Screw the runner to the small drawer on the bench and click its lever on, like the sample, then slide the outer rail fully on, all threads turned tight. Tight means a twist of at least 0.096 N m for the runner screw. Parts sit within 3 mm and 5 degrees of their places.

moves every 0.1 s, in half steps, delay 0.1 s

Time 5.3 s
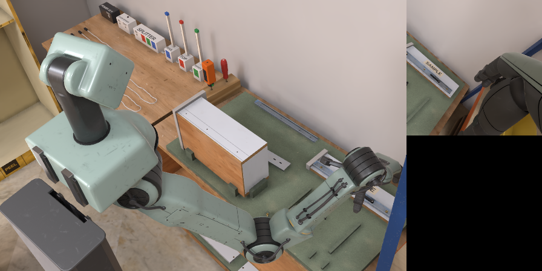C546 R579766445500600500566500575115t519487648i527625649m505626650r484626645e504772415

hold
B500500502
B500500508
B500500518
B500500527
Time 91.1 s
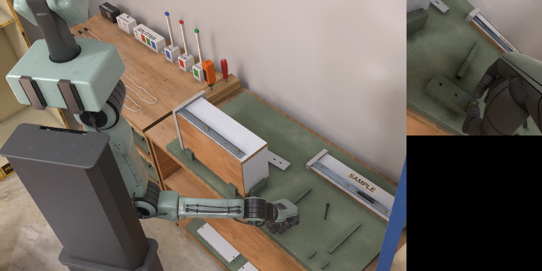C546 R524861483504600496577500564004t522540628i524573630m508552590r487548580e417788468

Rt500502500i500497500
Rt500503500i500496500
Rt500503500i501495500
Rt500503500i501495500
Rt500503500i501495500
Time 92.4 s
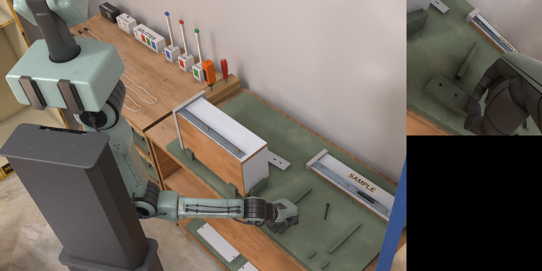C546 R524861483504600496577500564000t522544628i525566630m508552584r487548575e417788468

Ri501494498m500500496r500501497
Rt501506497i501494497m500500496r500501497
R500500500
R500494500m500501497r500501497
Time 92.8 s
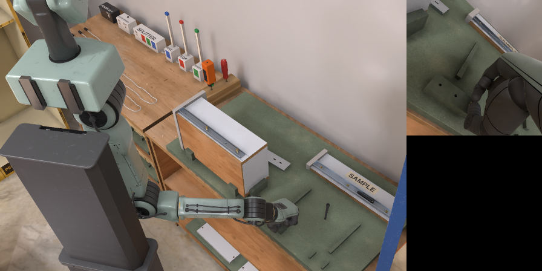C546 R524861483504600496577500564000t522544628i526566631m508552579r487549571e417788468

R500486500
R500480500
R500476500m500501499r500502499
R498472500
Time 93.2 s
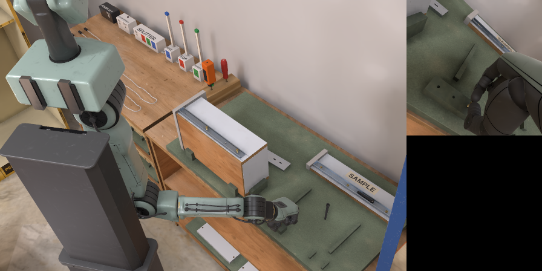C546 R524858483504600496577500564000t522544628i526566631m508553577r487550569e417788468

R500476500
R500488500
hold
hold
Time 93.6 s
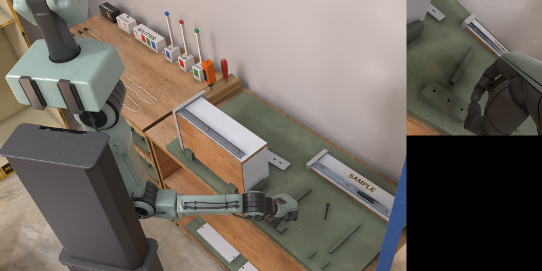C546 R524854483504600496577500564000t522544628i526566631m508554576r486552568e416788468

R492480510
R483456523500498500500
R474436533
R469424540500498500500
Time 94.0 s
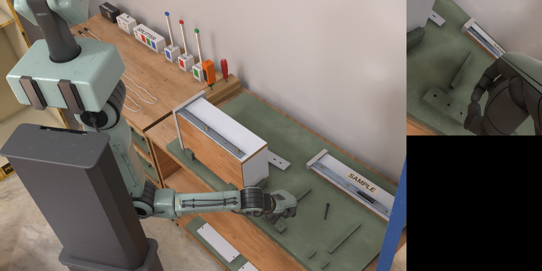C546 R521847486504600496576500565000t522544628i526566631m508554576r486552568e412788468

R466416544500496500500
R466416544
R466416544502498502500
R466416544502496502500
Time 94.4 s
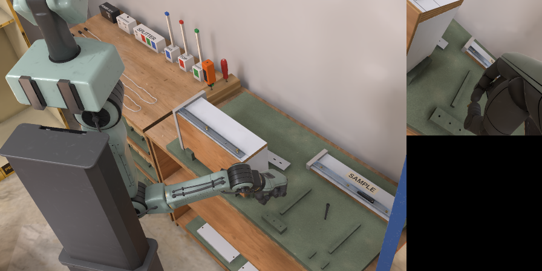C546 R514829496505600495575500566000t522544628i526566631m508554576r486552568e407788468

R465416546
R462422551502498500500
R456432558502496500500
R448446566
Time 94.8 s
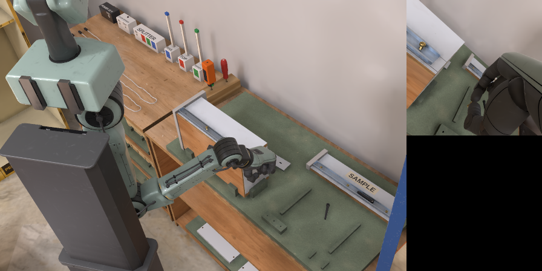C546 R506811506505600496574499568000t522544628i526566631m508554576r486552568e407788467

R443462573502496502500
R440478577
R439490579
R437498580502496500500
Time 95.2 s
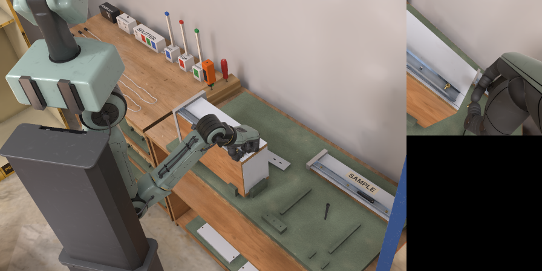C546 R493804523505600496572499569000t522544628i526566631m508554576r486552568e406788464

R437500580
R439500579502496500500
R439500581
R437500580
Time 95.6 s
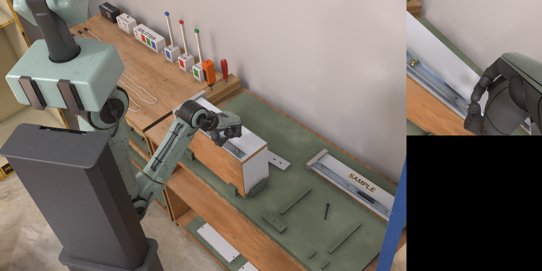C546 R480804540505600496571499571000t522544628i526566631m508554576r486552568e408788463

R437500580502496500500
R437500580
R437500580502496502500
R438500578
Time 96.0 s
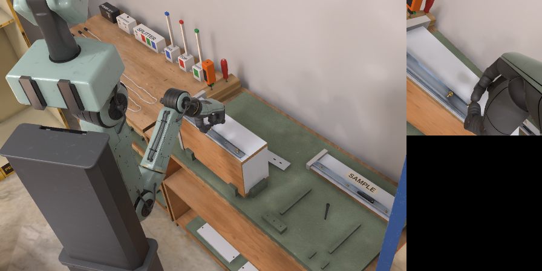C546 R466804558505600497569499572000t522544628i526566631m508554576r486552568e413788469

R439500579502496500500
R437500580
R438500578
R443502573502496500500
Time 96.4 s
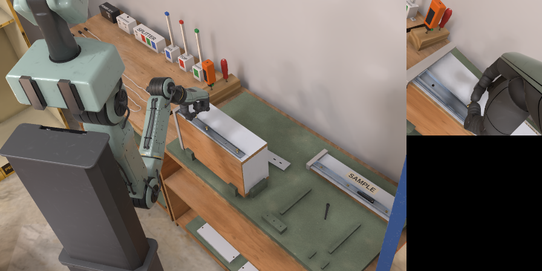C546 R452804576506600497568498573000t522544628i526566631m508554576r486552568e415788481

R460512551
R480522526
R494524509t502506497i500493496r500500499
R500516500
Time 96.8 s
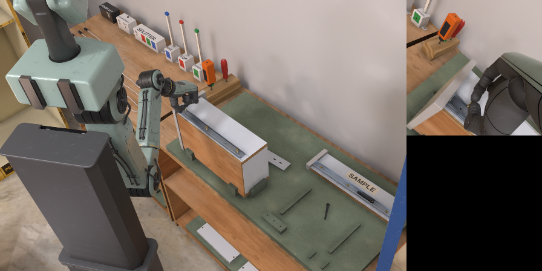C546 R445807586506600497567498574000t522544628i526566631m508554576r486552568e415787485

R500508498
hold
R500502500
hold
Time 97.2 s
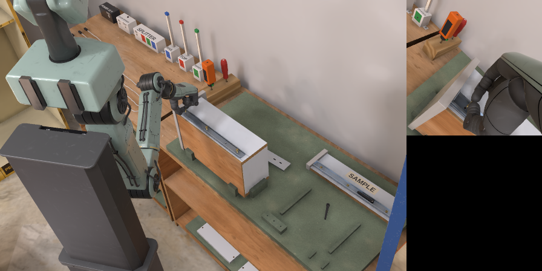C546 R445809586505600498567498574000t523544629i525566631m508554576r487552567e415787484

hold
Rt501506498i501495497
Rt500503499i500497498r500500501
R500504498m500499502r500499502
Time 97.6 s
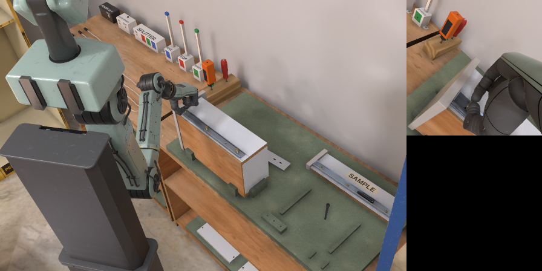C546 R445809586505600498567498574000t523544629i525566631m508554576r487552567e415787484

R500506498r500499503
R500506498m500499503
R500504500500502500500
R500502500500506500500
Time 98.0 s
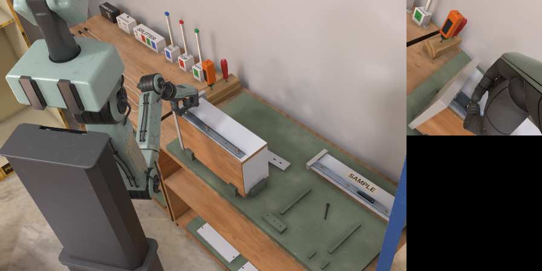C546 R445810586505600498567498574000t523544629i525566630m508553579r487551570e414787483

R500502500500508500500
R500502500500510500500
R500502500500510500500
R500502500500508500500
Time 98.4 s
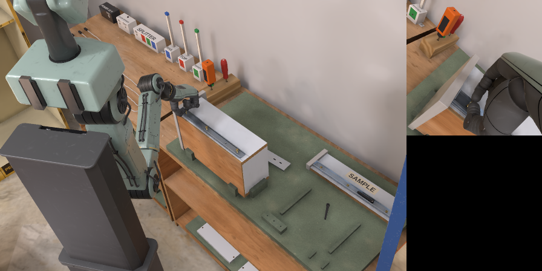C546 R445810586505600498572498570000t523544629i525566630m508553579r487551570e414787484

R500504500500508500500
R500502500500510500500
R500502500500510500500
R500502500500508500500
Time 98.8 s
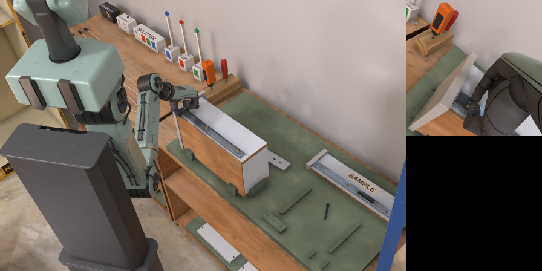C546 R445811586505600497576498565000t523544629i525565630m508553579r487551570e414787485

R500502500498506500500
Ri500498499
hold
Rr500499501
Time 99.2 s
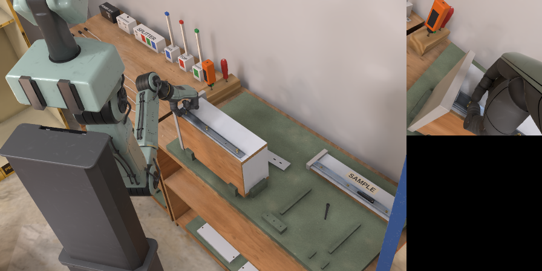C546 R445811585505600496579498562000t523544629i525565630m508553579r487550571e414787486

hold
Rt500501499i500499499
Rt500501500i500499500r500501499
Rt500499500i500501500
hold
Rt500498500i500502500
Rt500495500i499506500m500500503r500498504
Ri499507500r500499506
Rt499498500m500500504r500499506
